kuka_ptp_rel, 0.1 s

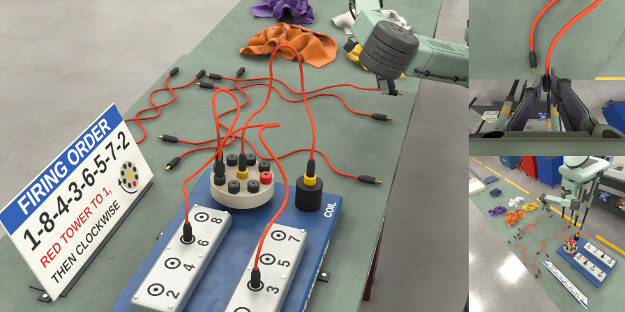R joints -64 110 78 136 50 87 -77, 467 -57 87, -31 -3 -95, 10 -100 0, 15. Torso joints 620. Base. Camera 174 1500 911, 35 -75 -57, -90 -43 0

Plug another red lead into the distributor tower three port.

PTP_REL {A1 -4.34, A2 -0.50, A3 -4.47, A4 0.39, A5 0.63, A6 2.28, A7 2.78}
GRIP(0.1)
